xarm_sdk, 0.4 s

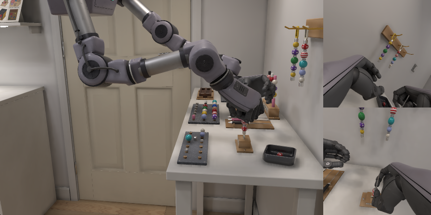R 571 -295 86, 5 44 -90, 97 -25 -7, 0, tips 15 35 109, 22 56 110, 5 44 69, -12 41 61, -27 39 55. L 619 -186 142, 0 -98 -19, -95 6 -29, 21, tips 15 -29 125, 22 -65 126, 5 -65 125, -12 -65 122, -32 -65 109. Base. Camera 481 -1140 338, -17 95 -25, 99 17 -2
right.set_servo_cartesian([570.7, -294.7, 85.6, -175.6, -25.8, 73.5])
right.set_gripper_position(0)
right.move_thumb(15.3, 34.8, 108.7)
right.move_index(21.6, 55.8, 109.7)
right.move_middle(5.0, 43.7, 68.5)
right.move_ring(-11.5, 41.2, 60.9)
right.move_little(-27.3, 38.5, 55.4)
left.set_servo_cartesian([619.4, -186.1, 141.8, -123.4, -69.4, -148.5])
left.set_gripper_position(183)
left.move_thumb(15.3, -29.0, 124.7)
left.move_index(22.0, -64.8, 125.5)
left.move_middle(5.0, -64.7, 125.4)
left.move_ring(-12.4, -65.1, 121.8)
left.move_little(-31.9, -65.2, 109.3)
base.move(0.0, 0.0, 0.0)

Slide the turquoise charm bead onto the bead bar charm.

right.set_servo_cartesian([570.8, -294.7, 85.7, -175.6, -25.8, 73.5])
right.set_gripper_position(38)
right.move_thumb(15.3, 32.8, 108.7)
right.move_index(22.6, 60.3, 109.7)
right.move_middle(5.0, 43.5, 74.1)
right.move_ring(-11.4, 40.3, 65.8)
right.move_little(-27.3, 37.5, 58.4)
left.set_gripper_position(181)
left.move_thumb(15.3, -29.9, 124.2)
left.move_index(22.0, -64.7, 125.1)
left.move_middle(5.0, -64.8, 125.4)
left.move_ring(-12.6, -65.1, 121.8)
left.move_little(-31.8, -65.5, 109.3)
base.move(0.0, -0.1, 0.0)
